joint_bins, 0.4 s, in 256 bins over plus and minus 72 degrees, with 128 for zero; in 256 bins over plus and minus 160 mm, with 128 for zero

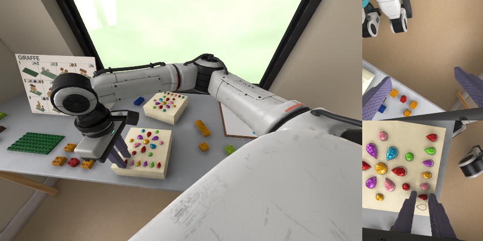R joints 88 16 -84 101 89 -96 38, 399 -10 83, 0 0 -100, -73 68 0, 25. L joints 132 61 -94 110 -58 113 -125, 345 290 298, 0 0 -100, 0 100 0, 128. Torso joints 236. Base. Head -37 46. Camera 134 -49 466, 55 -42 -72, -61 -80 0

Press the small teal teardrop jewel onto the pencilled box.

131 151 136 151 137 121 133 56 128 128 128 128 128 128 128 255 128 128 128 128 128 128
